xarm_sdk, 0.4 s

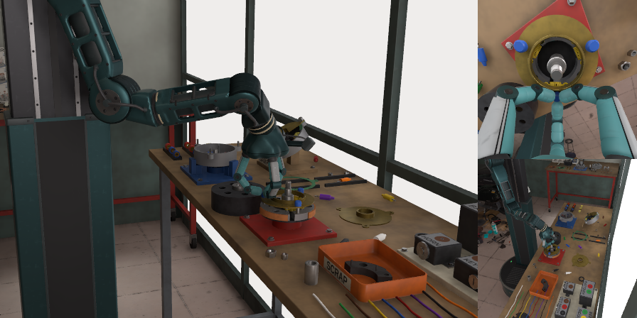R 244 379 70, 1 1 -100, 46 -89 -1, 9, tips 0 -13 135, 11 6 134, -12 7 134. Base. Camera 1342 -159 480, -89 38 -26, 39 92 2
arm.set_servo_cartesian([244.3, 379.1, 70.3, -179.7, -1.0, 27.4])
arm.set_gripper_position(53)
arm.move_thumb(0.0, -13.0, 134.6)
arm.move_index(10.7, 6.2, 134.0)
arm.move_middle(-11.6, 6.7, 134.0)
base.move(0.0, 0.0, 0.0)

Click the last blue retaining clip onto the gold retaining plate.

arm.set_servo_cartesian([244.0, 378.2, 71.6, -180.3, -0.4, 27.4])
arm.set_gripper_position(91)
arm.move_thumb(0.0, -17.7, 134.3)
arm.move_index(13.7, 8.2, 134.3)
arm.move_middle(-14.7, 8.8, 134.3)
base.move(0.1, 0.0, 0.0)
